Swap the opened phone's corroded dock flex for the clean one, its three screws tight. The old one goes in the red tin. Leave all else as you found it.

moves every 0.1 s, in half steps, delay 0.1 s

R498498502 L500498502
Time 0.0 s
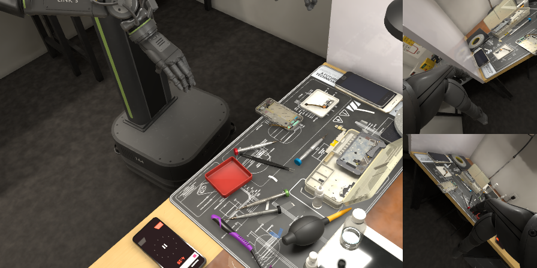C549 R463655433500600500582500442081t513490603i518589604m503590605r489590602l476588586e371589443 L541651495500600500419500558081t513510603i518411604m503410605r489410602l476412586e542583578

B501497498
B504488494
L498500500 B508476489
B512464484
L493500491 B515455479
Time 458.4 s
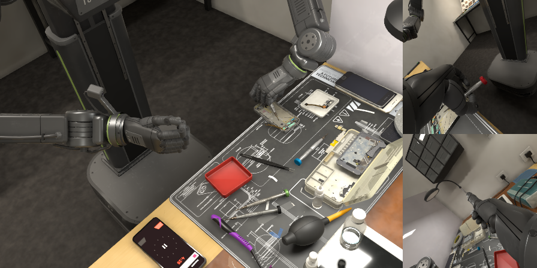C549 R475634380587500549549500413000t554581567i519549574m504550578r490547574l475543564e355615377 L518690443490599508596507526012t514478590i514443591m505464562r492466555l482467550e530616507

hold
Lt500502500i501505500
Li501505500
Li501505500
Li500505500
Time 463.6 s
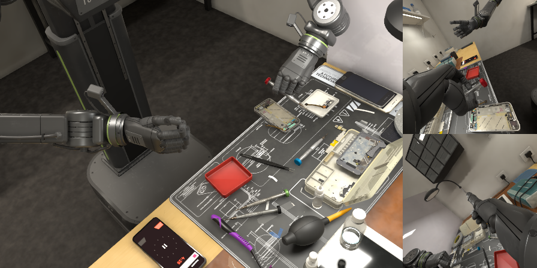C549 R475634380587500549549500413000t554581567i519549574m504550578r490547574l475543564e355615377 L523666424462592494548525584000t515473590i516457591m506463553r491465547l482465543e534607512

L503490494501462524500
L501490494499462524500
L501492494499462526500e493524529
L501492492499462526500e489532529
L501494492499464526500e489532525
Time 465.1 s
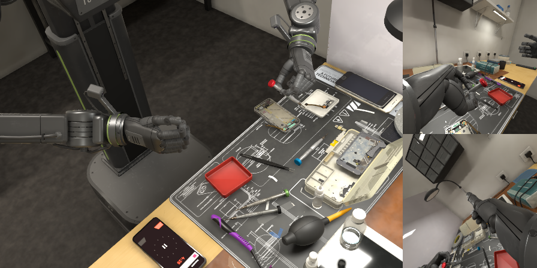C549 R475634380587500549549500413000t554581567i519549574m504550578r490547574l475543564e355615377 L524661417438559449455527585000t515473590i516457591m506463553r491465547l482465543e527622530

L499498492491466529500
L497500492491468529500
L497502492491468531500
L497502492490468531500
L497502494490468531500
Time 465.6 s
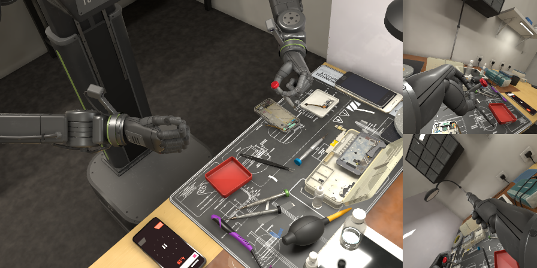C549 R475634380587500549549500413000t554581567i519549574m504550578r490547574l475543564e355615377 L523661415442540429429517568000t515473590i516457591m506463553r491465547l482465543e520632533

L497502494487468530500
L497502494487468530500
L497502492485468530500
L497504492485470530500
L495504493483470530500e439558491
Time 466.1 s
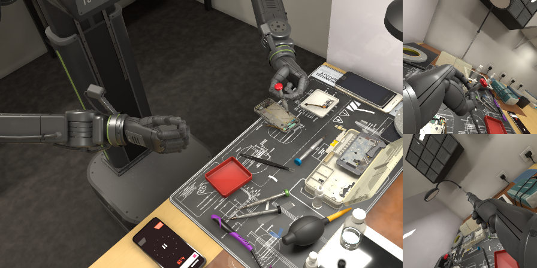C549 R475634380587500549549500413000t554581567i519549574m504550578r490547574l475543564e355615377 L524661413452523415414506551000t515473590i516457591m506463553r491465547l482465543e513640534

L495504493483470530500e436556487
L497502492485474526500e440548485
L497502494488480519500
L498502498493488511500
hold
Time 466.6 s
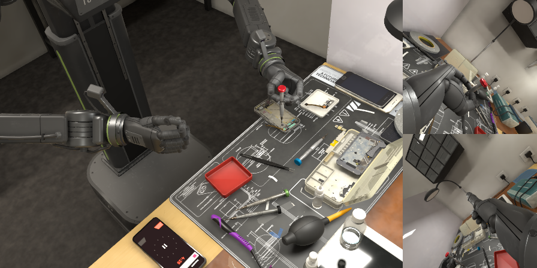C549 R475634380587500549549500413000t554581567i519549574m504550578r490547574l475543564e355615377 L524661410466505406406492533000t515473590i516457591m506463553r491465547l482465543e501651532

hold
hold
hold
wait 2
R524498519i500501502m500501502r500501502l500501501
R550496536
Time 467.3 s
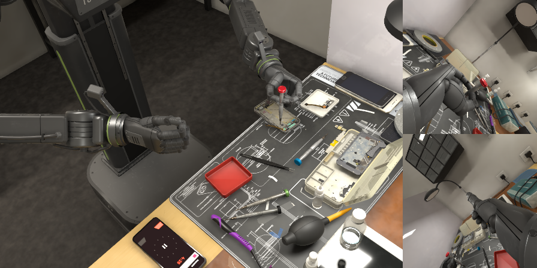C549 R475634380587500549549500413000t554581567i519549574m504550578r490547574l475543564e355615377 L523661410469503405405491531000t515473590i516457591m506463553r491465547l482465543e498652531

R579496555
R592496564i500501500
R596496567
R597496569
R596496567
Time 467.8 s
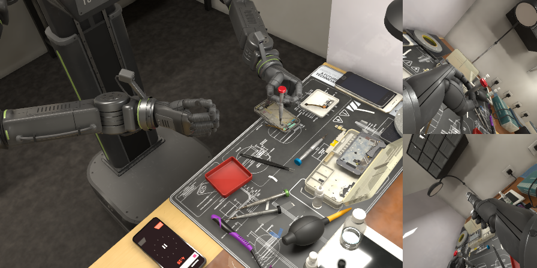C549 R490633390587499549549500413000t554581567i519550576m504551580r490548576l475544565e370620375 L524661410469503405405491531000t515473590i516457591m506463553r491465547l482465543e498652531

R596496567502500500500
R598496567e616514513
R598498567
R598500567
R596502565
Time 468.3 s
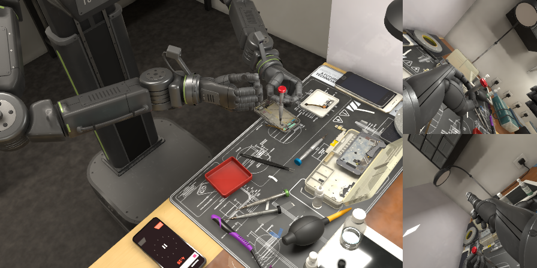C549 R512633404587499549549500413000t554581567i519551576m504551580r490548576l475544565e394625377 L524661410469503405405491531000t515473590i516457591m506463553r491465547l482465543e498652531

R594506562
R587514556
R567524543
R546530529
R522524514
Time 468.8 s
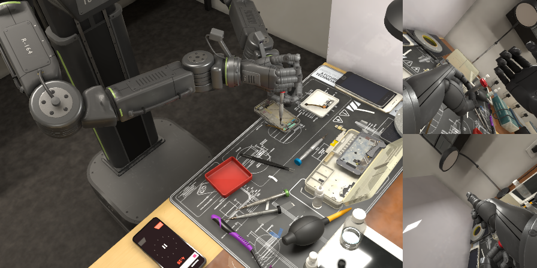C549 R531635417587499549549500413000t554581567i519551576m504551580r490548576l475544565e415629386 L524662411469503405405491531000t515473590i516457591m506463553r491465547l482465543e498652531

R507514505 L498498500
hold
hold
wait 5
R496498498
hold
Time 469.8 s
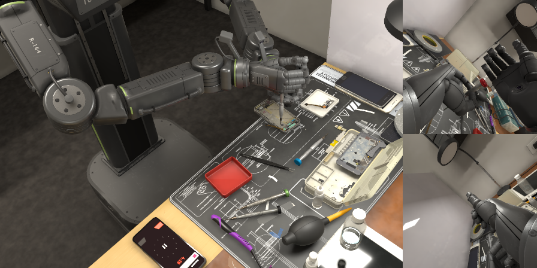C549 R534638419587499549549500413000t554581567i519551576m504551580r490548576l475544565e418631389 L524661411469503405405491531000t515473590i516457591m506463553r491465547l482465543e498652531

hold
hold
R498508500
R500516500
R500520500
R500518500
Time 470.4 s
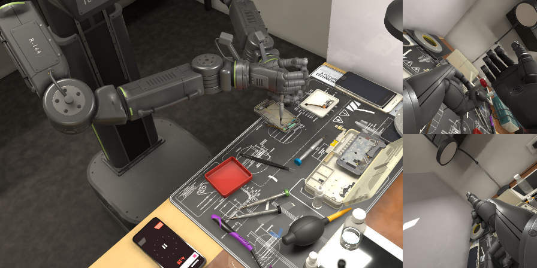C549 R534640419587499549549500413000t554581567i519551576m504551580r490548576l475544565e417631390 L524661411469503405405491531000t515473590i516457591m506463553r491465547l482465543e498652531

R498514500e504502504
R498508500
hold
hold
hold
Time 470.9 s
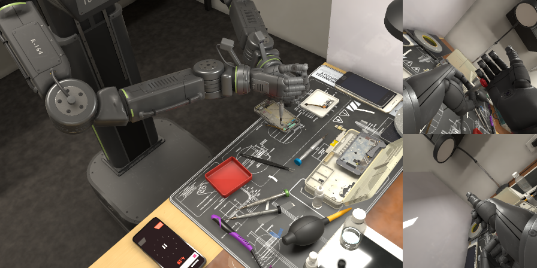C549 R535643418587499549549500413000t554581567i519551576m504551580r490548576l475544565e418632391 L524661411469503405405491531000t515473590i516457591m506463553r491465547l482465543e498652531

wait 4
R496498502
R494498505
R495500507
R495500507
hold
R496498502
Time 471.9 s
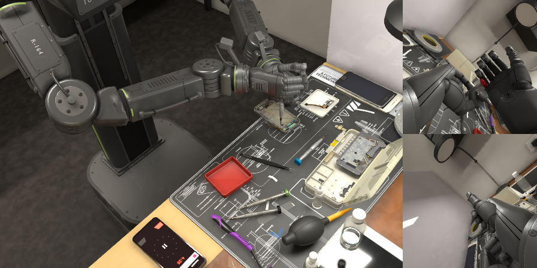C549 R534643419587499549549500413000t554581567i519551576m504551580r490548576l475544565e418632391 L524661411469503405405491531000t515473590i516457591m506463553r491465547l482465543e498652531

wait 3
R496498502
R494498505
R495498507
R495498507
hold
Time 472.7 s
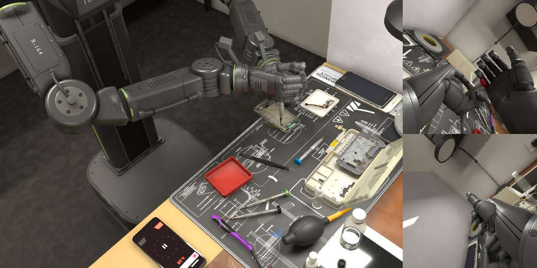C549 R534643420587499549549500413000t554581567i519551576m504551580r490548576l475544565e417633391 L524661411469503405405491531000t515473590i516457591m506463553r491465547l482465543e498652531

hold
hold
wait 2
Ri500498497m500498497r500498497l500498497
Ri500499499m500499498r500499499l500499499
R500498502t499501500i500498498m500498498r500499498l500499499
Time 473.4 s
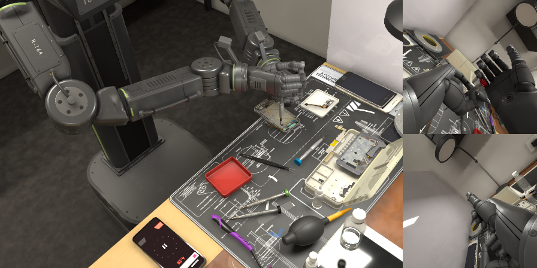C549 R533643421587499549549500413000t554581567i519550575m504551580r490548575l476544564e417633391 L524661411469503405405491531000t515473590i516457591m506463553r491465547l482465543e498652531

Rt498501500i500498498m500498497r500498498l500499499
Ri500498497r500498497
Rt500499500i500498497m500498497r500498497
Rt499500500i500498497m500498497l500499499
Rt498501499r500499498
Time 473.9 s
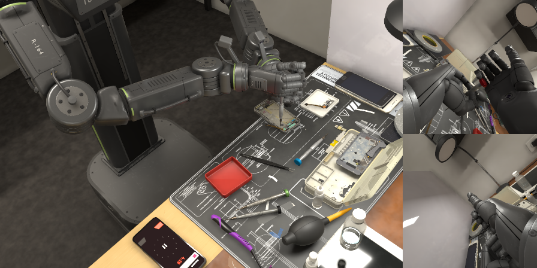C549 R534643421587499549549500413000t552582567i519547571m504548575r490545571l475542562e418633391 L524661411469503405405491531000t515473590i516457591m506463553r491465547l482465543e498652531

R498498500t496502499i500499498
R500498500t496502499m500499498
Rt496502499i500499499r500499499
Ri500499499
Rm500499499
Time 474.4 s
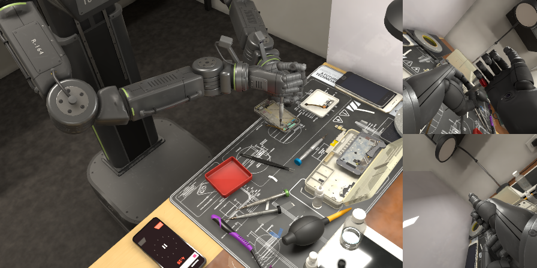C549 R534643421587499549549500413000t548583566i519546569m504546572r490544569l476541562e418633391 L524661411469503405405491531000t515473590i516457591m506463553r491465547l482465543e498652531

Rt499500500
hold
Rt499500500i500500499
Rm500500499
hold
Rt501500500
Rt502499500
Rt503499501r500500499
Ri500500499m500500499l500500499
Rm500499498r500499498
Ri500499498r500499498
Rt499500500i500499497m500499497r500499497l500499498
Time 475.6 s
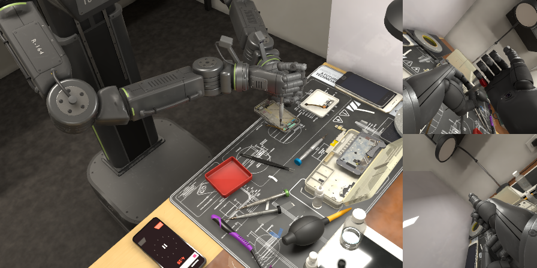C549 R534643421587499549549500413000t549583566i519545566m504545569r490543568l476541561e418633391 L524661411469503405405491531000t515473590i516457591m506463553r491465547l482465543e498652531

R500498502m500499497
Rt498501499i500499497m500499497r500499498
Ri500499497m500499497r500499498
Rt498501499m500499497r500499498l500500499
R498498500i500499497m500499497r500499498
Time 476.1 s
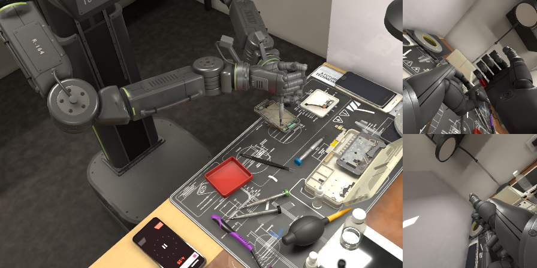C549 R534643421587499549549500413000t547584566i519543562m504543564r490541564l476540559e418633391 L524661411469503405405491531000t515473590i516457591m506463553r491465547l482465543e498652531

Rm500499497r500499498
Ri500500498m500500497r500499498l500500499
Ri500500498m500500497r500499498
Ri500500498m500500497r500499498
Ri500500498m500500497r500500498l500500499
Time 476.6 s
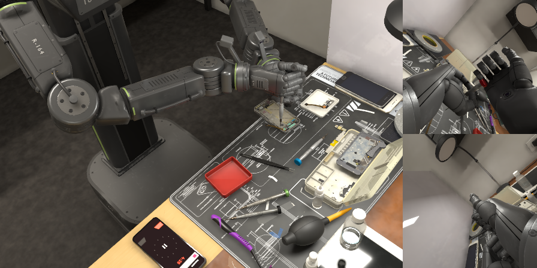C549 R535643421587499549549500413000t546584565i519543558m504543560r490540561l476540558e418633391 L524661411469503405405491531000t515473590i516457591m506463553r491465547l482465543e498652531

Ri500500498r500500498
Ri500500498m500500497r500500498
Ri500500498r500500498
Ri500500498m500500498r500500498l500500499
Ri500500498m500500498r500500498
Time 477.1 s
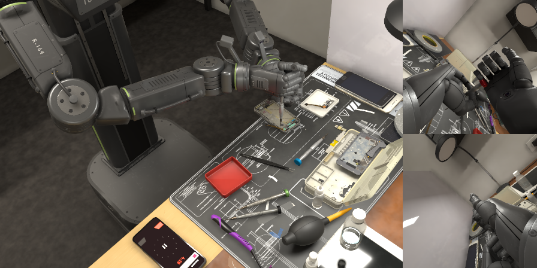C549 R535643421587499549549500413000t546584565i519543555m504543556r490540558l476540558e418633391 L524661411469503405405491531000t515473590i516457591m506463553r491465547l482465543e498652531

Ri500500498m500500498r500500498 Lt501493498i502508495
Rm500500498r500500498
Ri501500498m500500498r500500498
Rm500500498r500500498
Ri500500498m500500497r500500498
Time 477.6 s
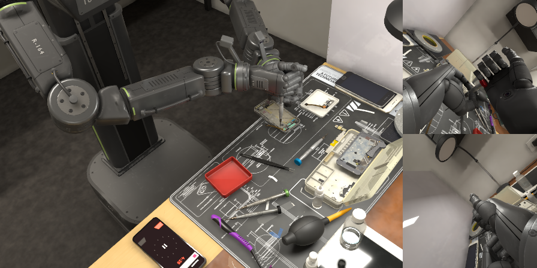C549 R535643421587499549549500413000t546584565i519542553m504542554r490540555l476540557e418633391 L524661411469503405405491531001t515474591i516458591m506463553r491465547l482465543e498652531

Ri500500498r500500498
Rr500500498 Lt501496499i501504498
Ri500500498m500501497r500500498 Lt500500499i500501500
Rr500500498 Lt500501500i500499500
Ri500500498m500501497 Lt500502500i500498500
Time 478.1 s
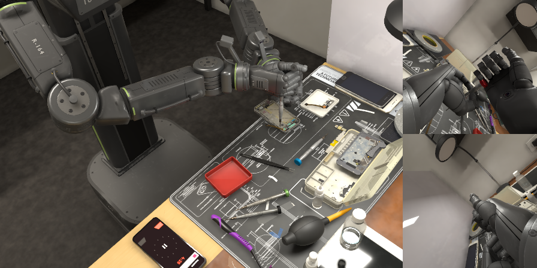C549 R535643421587499549549500413000t546584565i519541551m504541552r490540552l476540557e418633391 L524661411469503405405491531002t515474591i516457592m506463553r491465547l482465543e498652531

Rm500501497r500500498 Lt500502500i500498500
Ri500501498m500501497 Lt500503500i500497500
Ri500501498m500501497 Lt499507501i498488500m500501503r500500502l500500502
Rm500501497r500500498l500500499 Lt499505500i498488500m500500505r500501503l500501503
Ri500501498 Lt500502499m500500506r501502504l501502505
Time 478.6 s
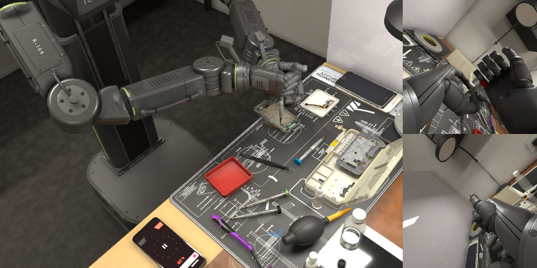C549 R535643421587499549549500413000t546584565i519540550m504539549r490539550l476540557e418633391 L524661411469503405405491531011t514480592i515450592m506463554r491465548l482465544e498652531

Rm500501497 Lt500497499m500500505r500501505
Ri500501498r500500498 Lm500500504l500500503
Lm500500503r500500503l500500501
Ri501501498m500501497 Ll500500501
Rr500501498 Lr500500502
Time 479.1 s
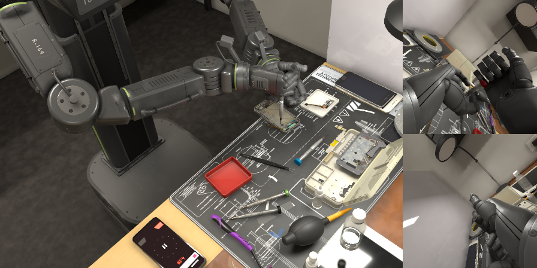C549 R535643421587499549549500413000t546584565i519540549m504539547r490538548l476540557e418633391 L524661411469503405405491531013t514478591i514443592m506463561r492466554l482467549e498652531

Ri500501498 Ll500500501
Ri500501498m500501498
Rr499501498
Ll501500501
hold
Rr500501498 L496498498
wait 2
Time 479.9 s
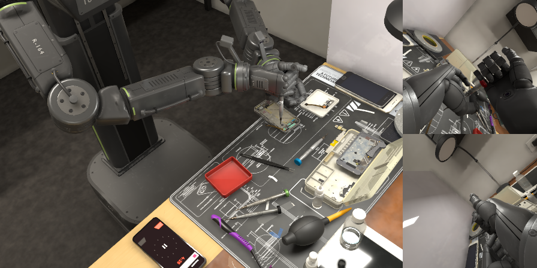C549 R535643421587499549549500413000t546584565i519539547m504538545r489538547l476540557e418633391 L524661410469503405405491531012t514478591i514443592m506463562r491466556l482467550e498652531

Rr500501498
hold
hold
Rr500501498 L504498514
L507498529
Rr500501498 L513498547
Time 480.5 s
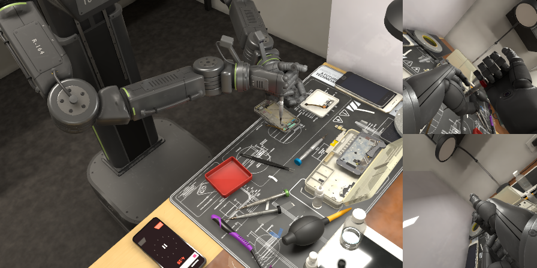C549 R535643421587499549549500413000t546584565i519539547m504538545r490537545l476540557e418633391 L524661412469503405405490531012t514478591i514443592m506463562r491466556l482467550e498652533

R498498502r500501498 L514496553
L511496541
Rr500501498
hold
Rr500501498
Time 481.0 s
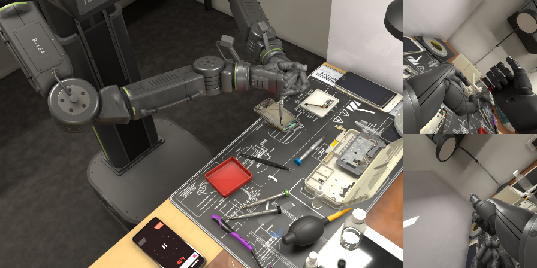C549 R535643421587499549549500413000t546584565i519539547m504538545r490536543l476540557e418633391 L526661419469503405405490531012t514478591i514443592m506463562r491466556l482467550e498651539

hold
R498498500r500501498
hold
hold
Rr500501498
hold
hold
Rr499501498
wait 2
R498500502500502500500 L509500507493498491500
R500500504500504500500 L518504514488496483500
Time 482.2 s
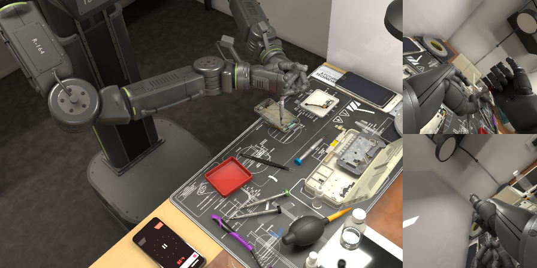C549 R535643421587499549549500413000t546584565i519539547m504538545r489535539l476540557e418633391 L526661419469503405405491531012t514478591i514443592m506463562r491466556l482467550e497651539

R503502506500504500500 L524510519488496485500
R505502507500506500500 L527512521495494491500
R507502509498508500500 L530512517
R509504511498510500500 L532508514500494500500
R509506511498510500500 L535508510
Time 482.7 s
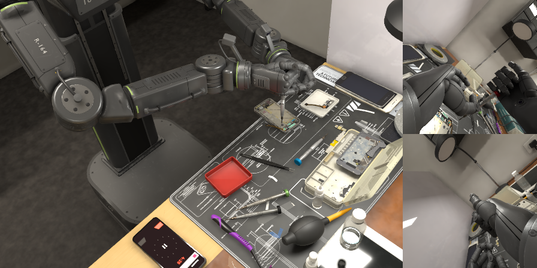C549 R536643422589499546546500411000t546584565i519539547m504538545r489535539l476540557e420634393 L532663423471500404404500529012t514478591i514443592m506463562r491466556l482467550e486658536

R509506511498510500500 L535506504500494500500
R507504511498508500500 L534508500
R507504511498508502500 L532508498500496500500
R507504509500508502500 L528506495500496500500
R505504507500508500500 L521506494500494500500
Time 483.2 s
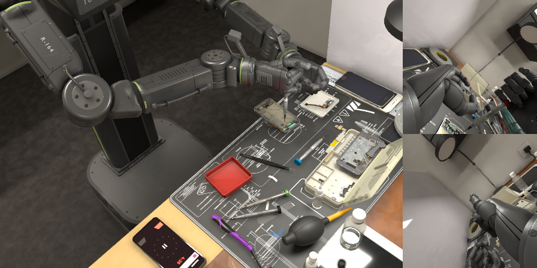C549 R538645424592500540540499408000t546584565i519539547m504538545r489535539l476540557e423635397 L540665424474500403403500526012t514478591i514443592m506463562r491466556l482467550e486658532

R505502507500506500500 L513508490500492500500
R503502506498506500500 L507508487
R502504504 L502506484500494500500
R500506504 L500506482500494498500
R500506504500502500500 L495506476500494498500
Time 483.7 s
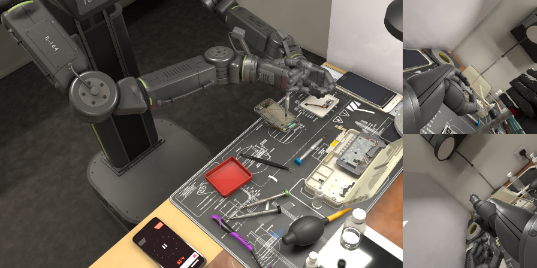C549 R540646425594501535535499406000t546584565i519539547m504538545r489535539l476540557e425636400 L543667421478499402402500522012t514478591i514443592m506463562r491466556l482467550e485659527

R498506502 L491508471
R498506500 L486508465
L484506462
R498504500 L483508460
R496502500 L484506462
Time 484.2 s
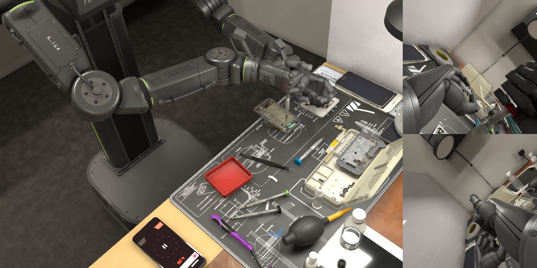C549 R540647426594501534534499406000t546584565i519539547m504538545r489535539l476540557e426637402 L542669415481499402402500519012t514478591i514443592m506463562r491466556l482467550e482661520

L487504473
hold
R498498500
hold
hold
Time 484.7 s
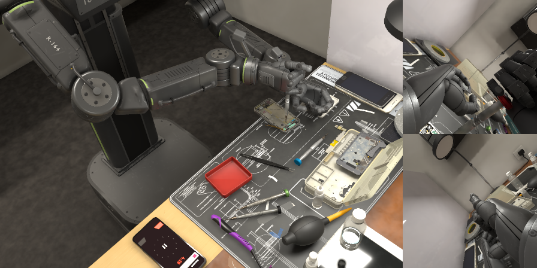C549 R540648426594501534534499406000t546584565i519539547m504538545r489535539l476540557e426637402 L540670410481499402402500519012t514478591i514443592m506463562r491466556l482467550e480662515

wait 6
R500504500
R500510500
R500510500
R500506500
hold
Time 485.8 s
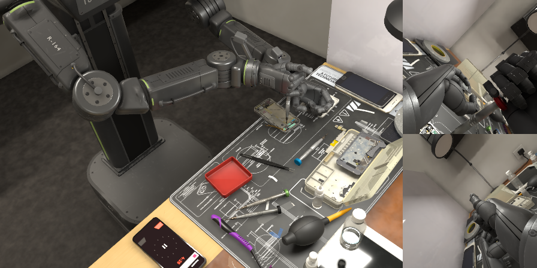C549 R541650425594501534534499406000t546584565i519539547m504538545r489535539l476540557e426637403 L540670410481499402402500519012t514478591i514443592m506463562r491466556l482467550e481662515

R498500500
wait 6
R496500502
hold
hold
hold
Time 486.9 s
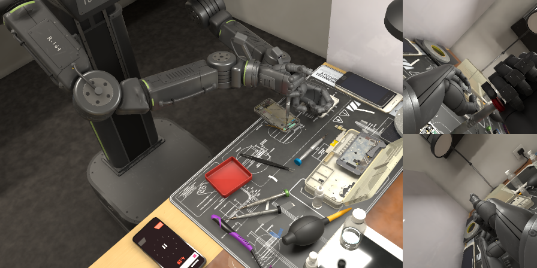C549 R541650426594501534534499406000t546584565i519539547m504538545r489535539l476540557e426638403 L540670410481499402402500519012t514478591i514443592m506463562r491466556l482467550e481662515

R498498500
hold
hold
hold
L492498501
L486496502
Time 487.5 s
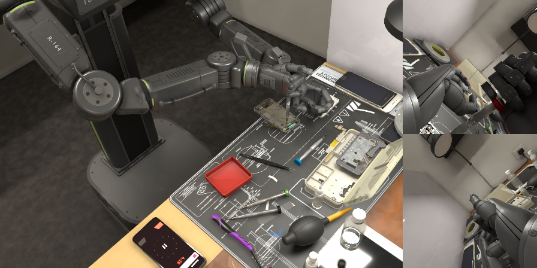C549 R541650426594501534534499406000t546584565i519539547m504538545r489535539l476540557e426638403 L540670410481499402402500519012t514478591i514443592m506463562r491466556l482467550e481662515

R498500500 L487498506
L493498509
L497500512
R498498500l500500499 L499498512
L499498512
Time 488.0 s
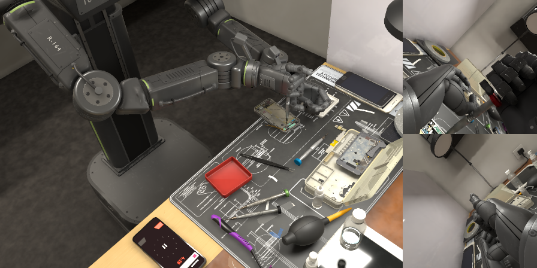C549 R541650426594501534534499406000t546584565i519539547m504538545r489535539l476540557e426638403 L539670411481499402402500519012t514478591i514443592m506463562r491466556l482467550e480662517

L499498512
L500500514t501501500
L498500514
L498500514
Rl500500499 L499500512e508498513
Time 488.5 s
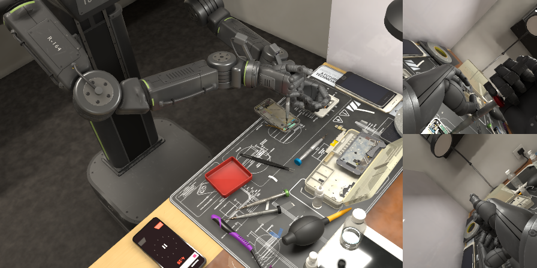C549 R541650425594501534534499406000t546584565i519539547m504538545r489535539l476540556e426638403 L539670414481499402402500519012t515478590i514443592m506463562r491466556l482467550e479662519

L503498508t499501500e511498509
L508498501e512496501
L507496489e511498487
L503496477e509498477
L499496470e507498471
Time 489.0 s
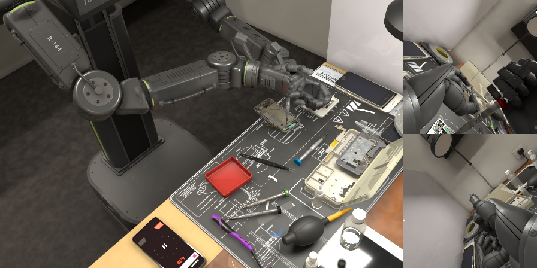C549 R541650425594501534534499406000t546584565i519539547m504538545r489535539l476540556e426638403 L540670415481499402402500519013t514478590i514443592m506463562r491466556l482467550e481662520

L497498470e505498471
Rl500500499 L496498478e502500480
Le501500490
hold
hold
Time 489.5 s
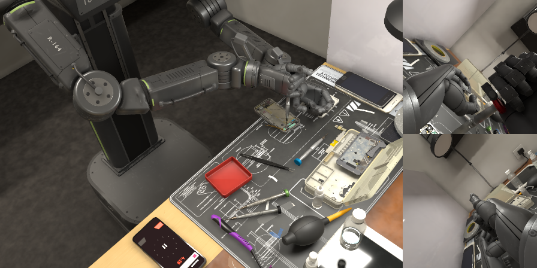C549 R541650425594501534534499406000t546584565i519539547m504538545r489535539l476539556e426638403 L540670410481499402402500519013t514478590i514443592m506463562r491466556l482467550e482662516

hold
Rl500500499
hold
hold
hold
